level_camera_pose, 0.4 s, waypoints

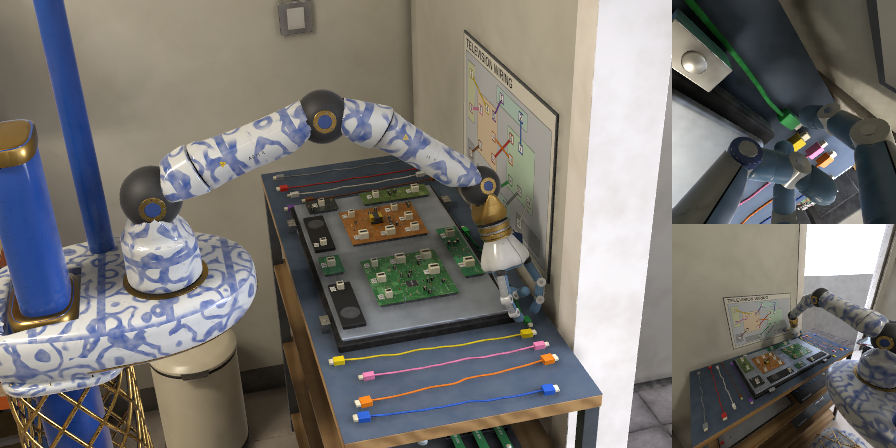R 286 1030 1469, 27 90 -33, 52 -43 -74, 32, tips 0 28 101, 19 11 147, -19 11 147. Base. Camera 1053, -3 49 87, 100 6 0
R571757617527590467552457426032t500500500i500500500m500500500 B500500500

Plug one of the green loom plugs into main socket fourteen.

R572759617527589465553455428033t500501501
